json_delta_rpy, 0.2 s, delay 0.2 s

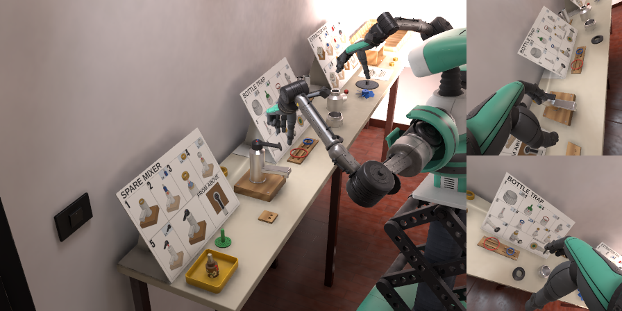R 423 -84 324, 0 0 -100, 100 0 0, 96, tips 15 -12 123, 21 106 124, 4 106 125, -13 107 122, -28 104 102. L 418 368 271, 1 0 -100, -80 60 -1, 63, tips 15 -8 124, 24 -85 126, 6 -86 125, -10 -40 66, -22 -39 60. Camera -382 1601 1071, 55 -66 -51, -78 -62 -3

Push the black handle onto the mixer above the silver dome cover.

{"done": true}
